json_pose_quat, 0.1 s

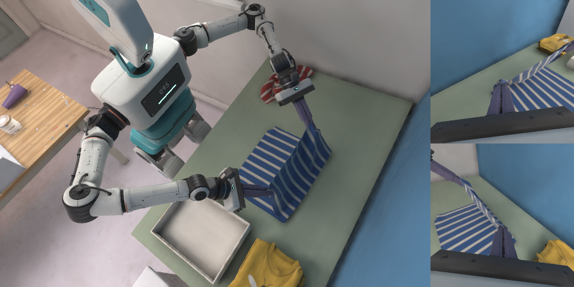R 610 -86 161, 55 54 -64, 70 -71 0, 2. L 619 213 161, 70 -38 -61, -48 -88 0, 2. Base. Camera 770 -321 1004, -43 30 -85, 80 57 -20
{"right": {"position": [0.610, -0.086, 0.161], "rotation": [0.159, -0.837, -0.343, -0.396], "gripper": 0.002}, "left": {"position": [0.619, 0.213, 0.161], "rotation": [0.109, 0.869, -0.220, 0.429], "gripper": 0.002}, "base": [0.000, 0.000, 0.000]}

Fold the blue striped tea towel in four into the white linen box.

{"right": {"position": [0.584, -0.084, 0.146], "rotation": [0.155, -0.844, -0.345, -0.380], "gripper": 0.000}, "left": {"position": [0.595, 0.214, 0.146], "rotation": [0.107, 0.877, -0.221, 0.412], "gripper": 0.000}}
